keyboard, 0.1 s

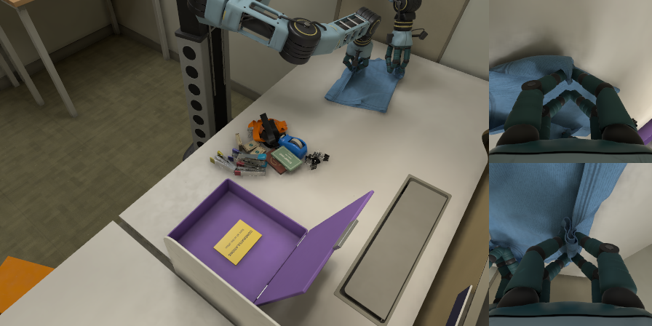R 408 751 1103, 15 93 34, -93 2 36, 0, tips 18 -7 132, 19 10 133, -19 8 133, -19 -7 133. L 550 757 1083, 3 94 -35, 5 -35 -94, 0, tips 19 6 132, 19 -10 133, -19 -5 132, -19 5 132. Base. Camera 1563, 0 77 64, 100 0 0

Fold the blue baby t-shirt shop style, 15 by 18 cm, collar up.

R> d2 f6 s3 i1 e2 j1 x1 L> x1
